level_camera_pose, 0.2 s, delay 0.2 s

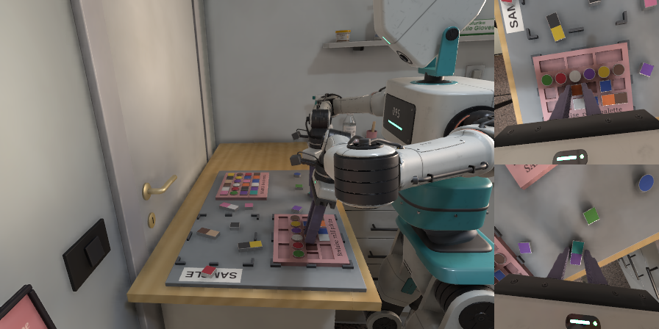R 222 479 999, 0 100 0, 70 0 72, 37. L 145 472 726, -22 97 2, 9 0 100, 27. Base. Camera 509, -2 34 94, 100 5 0
R556620500500600500570500572037 L536618432478597502509500600027 B500500500

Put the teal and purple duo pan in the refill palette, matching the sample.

R556620500500600500570500572022 L536618432478597502509500600042
